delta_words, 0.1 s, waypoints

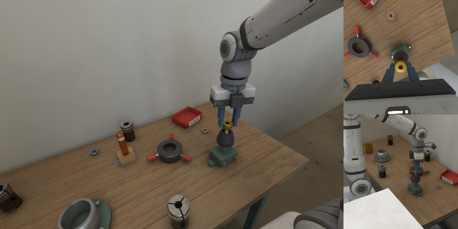R 155 305 411, 0 100 -1, 100 0 6, 33. Base. Camera 468, -4 54 84, 100 7 0

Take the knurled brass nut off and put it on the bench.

R up 9 away 9 tipaway 0 close 32 B500500500
